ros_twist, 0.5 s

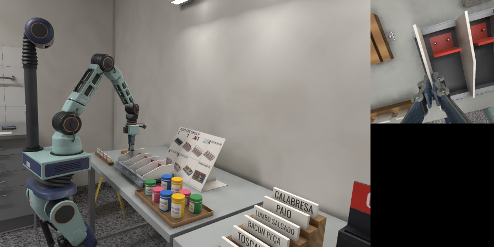R 454 60 953, -1 -1 -100, -21 -98 1, 4. Base. Camera -477 -1231 1382, 74 66 -14, 67 -74 5

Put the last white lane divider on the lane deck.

twist: {linear: {x: 0.000, y: 0.000, z: -0.021}, angular: {x: 0.00, y: 0.00, z: 0.00}}
gripper: {position: 0.000}
cmd_vel: {linear: {x: 0.000, y: 0.000}, angular: {z: 0.000}}
